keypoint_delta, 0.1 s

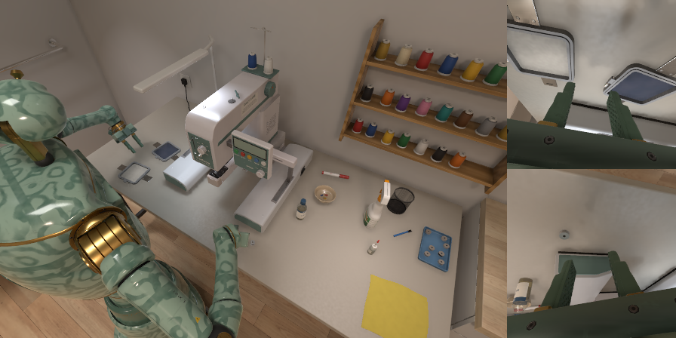R -74 892 464, 6 88 48, -99 0 14, 44. L -626 932 1004, 50 82 -29, 50 0 86, 43. Base. Camera 1014, -1 74 67, 100 1 0

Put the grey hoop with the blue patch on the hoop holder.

R500500500 L500500500 B528524469
